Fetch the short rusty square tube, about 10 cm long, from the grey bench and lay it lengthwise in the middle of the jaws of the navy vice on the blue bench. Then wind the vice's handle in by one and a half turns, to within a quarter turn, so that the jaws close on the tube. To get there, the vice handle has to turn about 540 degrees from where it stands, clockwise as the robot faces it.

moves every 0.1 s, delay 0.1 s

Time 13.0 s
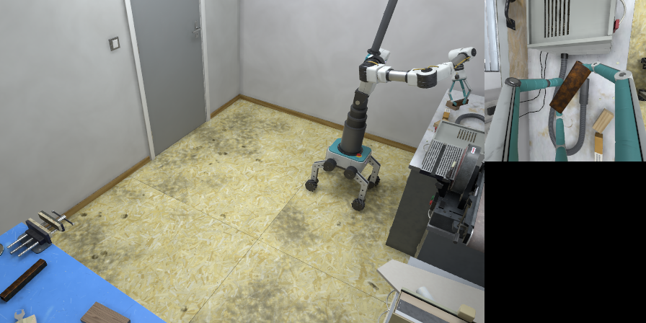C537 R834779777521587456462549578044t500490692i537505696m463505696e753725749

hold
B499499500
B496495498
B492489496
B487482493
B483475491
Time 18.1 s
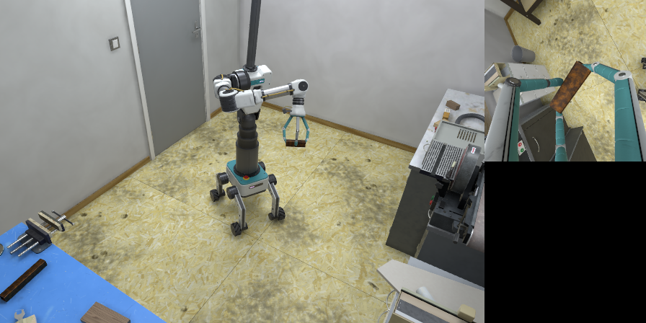C537 R562779655497587451506549587044t500489692i537505696m463505696e478725672

B502426469
B502424469
B503423469
B502423468
B502423468
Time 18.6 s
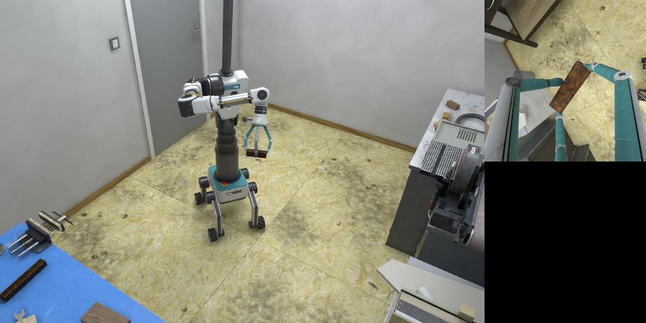C537 R510779632491587452516549586044t500489692i537505696m463505696e428725658

B502423468
B503423468
B502423468
B502424469
B502426470
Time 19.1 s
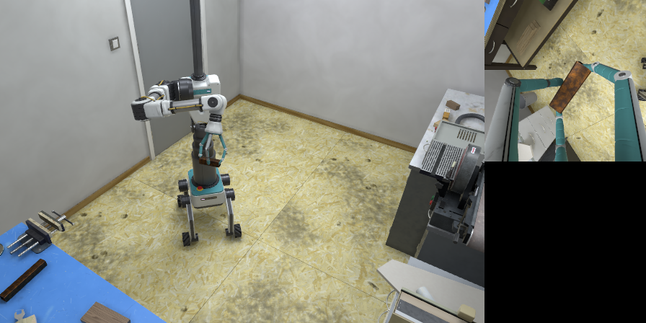C537 R459779615486587453525549584044t500489692i537505696m463505696e375725650

B503428470
B503430471
B502432472
B502434473
B502437474
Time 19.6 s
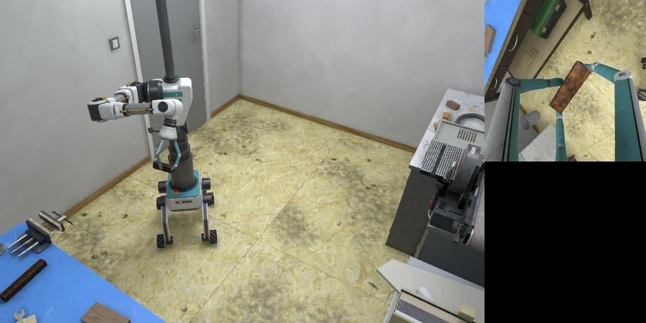C537 R399779603481587455535549580044t500489692i537505696m463505696e326725647

B502440475
B502443476
B502447478
B502451480
B502455481
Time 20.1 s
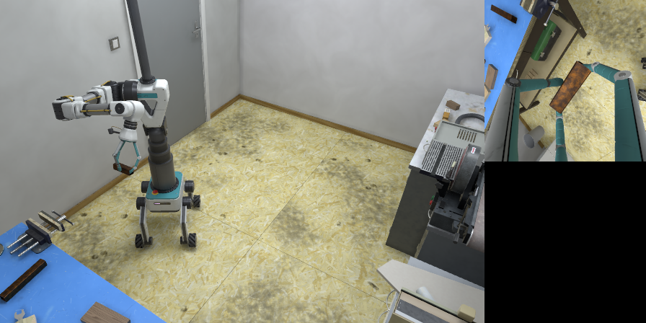C537 R354779600477587457542549577044t500489692i537505696m463505696e285725650

B502459483
B502463485
B502468487
B501473489
B501478491
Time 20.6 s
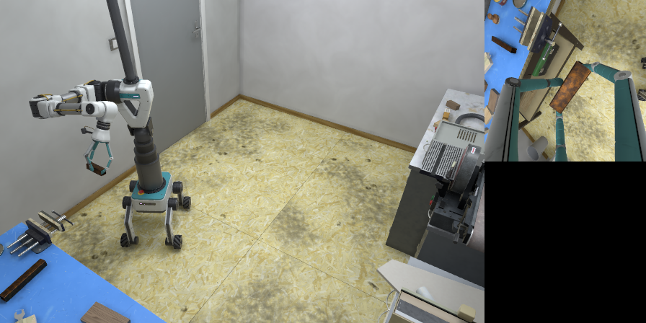C537 R324779599474587459546549574044t500489692i537505696m463505696e258725653

B501482492
B501487494
B500492497
Rm542494490
hold
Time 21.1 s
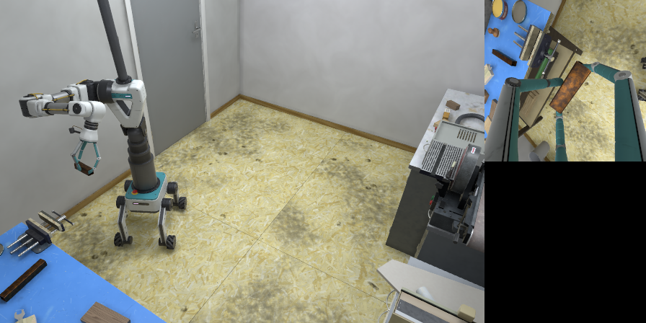C537 R311779599473587459548549573044t500489692i537505696m463505696e247725655

hold
hold
hold
R499499500
R495500492e495496503
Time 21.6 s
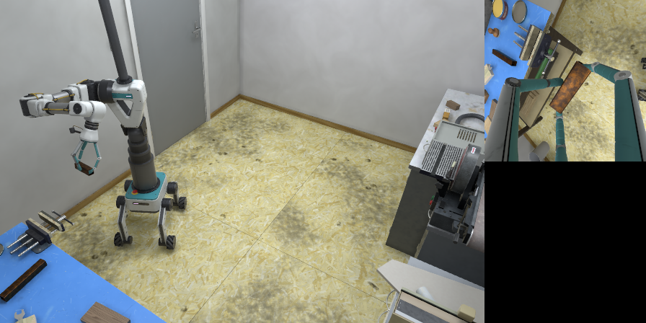C537 R311779599473587459548549573044t500490692i537505696m463505696e247725655

R489502482e495493504
R482504470e493496504
R478505462e491503503
R474507456499499500500e493507501
R471508452
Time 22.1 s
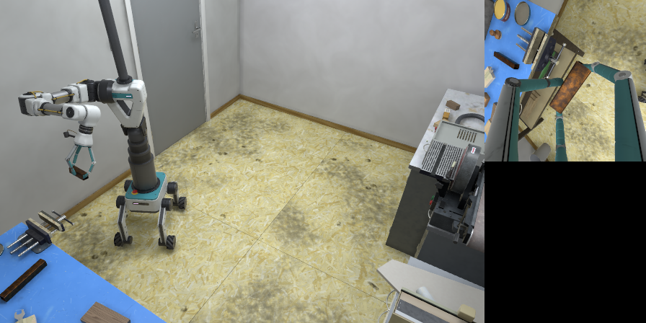C537 R306781591473587460548549573044t500490692i537505696m463505696e245723656

R469508449
R469508448
R470509449
R472511451499499500500
R474514456
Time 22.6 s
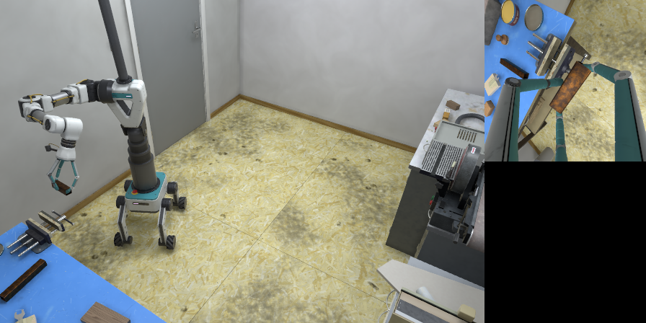C537 R294785569474587459548548573044t500490692i537505696m463505696e245728656

R476518460
R480521466
R483522471
R486522476
R488520480
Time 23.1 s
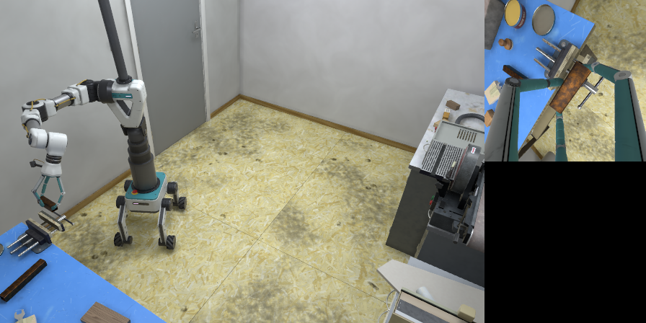C537 R284793551474587459547549574044t500490692i537505696m463505696e249733653

R491517484
R492513487
R495508492
hold
R501499500
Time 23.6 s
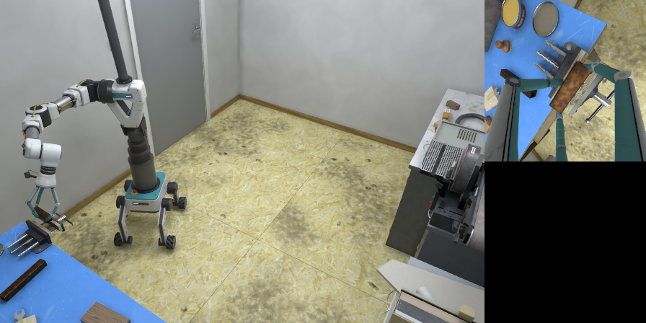C537 R279801544474587459547549573044t500490692i537505696m463505696e252738651

hold
hold
Rm542493491
hold
hold
R501497502
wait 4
R502500501
R502502501
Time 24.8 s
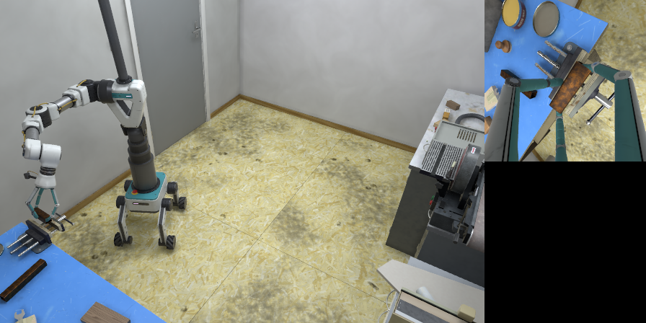C537 R279801543474587458547549573044t500490692i537505696m463505696e252738651

R502504500
R501505500
R501505500
R501505501
R501506501
